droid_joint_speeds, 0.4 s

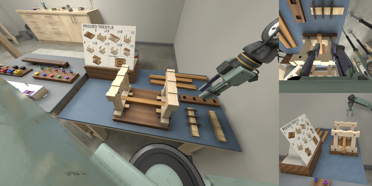R joints 73 104 -65 105 -50 103 113, 609 -62 269, -11 29 -95, -93 -36 0, 34. Torso joints 608. Base. Head 31 49. Camera 222 41 575, 56 34 -75, 52 -85 0

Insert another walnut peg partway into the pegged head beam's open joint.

[0.33, -0.26, -0.40, 0.12, -0.35, -0.18, -0.47, 0.72, 0.002, 0.000, 0.000, 0.000, 0.00, 0.00]
